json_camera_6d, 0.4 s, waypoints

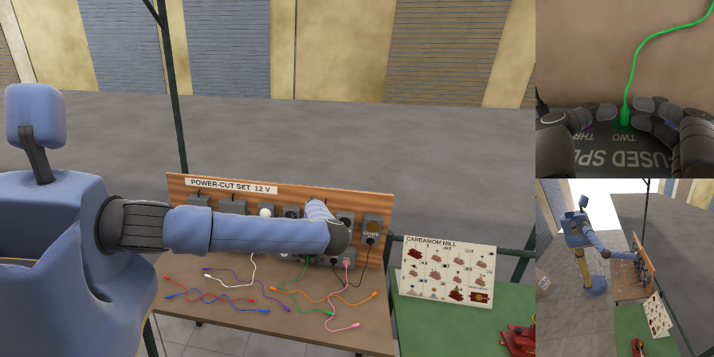R 207 426 1679, 5 82 57, -97 -10 24, 21, tips 0 -23 158, 15 21 160, -15 21 160. Base. Camera 1197, -1 -89 -46
{"arm": {"position": [0.207, 0.426, 1.679], "rotation": [-0.254, 0.558, -0.790, -0.966, -0.104, 0.237], "gripper": 0.021, "thumb": [0.000, -0.023, 0.158], "index": [0.015, 0.021, 0.160], "middle": [-0.015, 0.021, 0.160]}, "base": [0.000, 0.000, 0.000]}

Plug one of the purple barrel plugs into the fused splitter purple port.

{"arm": {"position": [0.199, 0.411, 1.652], "rotation": [-0.320, 0.549, -0.772, -0.946, -0.135, 0.296], "gripper": 0.021, "thumb": [0.000, -0.022, 0.158], "index": [0.015, 0.021, 0.160], "middle": [-0.015, 0.021, 0.160]}, "base": [0.000, 0.000, 0.000]}
